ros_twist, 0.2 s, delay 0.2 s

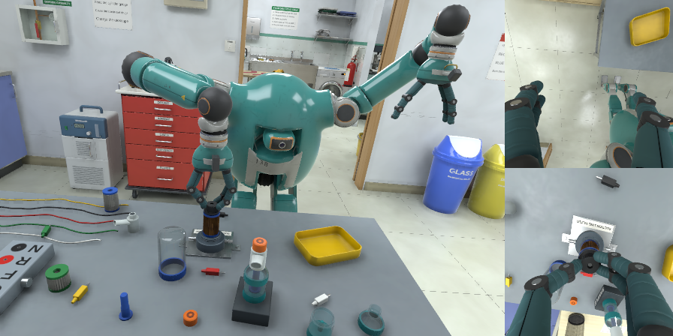R 549 -194 126, 0 0 -100, -24 97 0, 16, tips 0 -17 144, 12 15 144, -12 17 145. L 375 356 337, 0 0 -100, 0 -100 0, 126, tips 0 75 145, 12 -74 147, -12 -74 147. Base. Camera 1200 -142 500, -92 5 -39, 2 100 8

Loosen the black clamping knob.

right_twist: {linear: {x: -0.001, y: 0.001, z: -0.002}, angular: {x: -0.01, y: 0.00, z: 2.13}}
right_gripper: {position: 0.001}
right_thumb: {thumb_x: 0.000, thumb_y: 0.000, thumb_z: 0.000}
right_index: {index_x: 0.000, index_y: 0.000, index_z: 0.000}
right_middle: {middle_x: 0.000, middle_y: 0.000, middle_z: 0.000}
left_twist: {linear: {x: 0.000, y: 0.000, z: 0.000}, angular: {x: 0.00, y: 0.00, z: 0.00}}
left_gripper: {position: 0.126}
left_thumb: {thumb_x: 0.000, thumb_y: 0.000, thumb_z: 0.000}
left_index: {index_x: 0.000, index_y: 0.000, index_z: 0.000}
left_middle: {middle_x: 0.000, middle_y: 0.000, middle_z: 0.000}
cmd_vel: {linear: {x: 0.000, y: 0.000}, angular: {z: 0.00}}
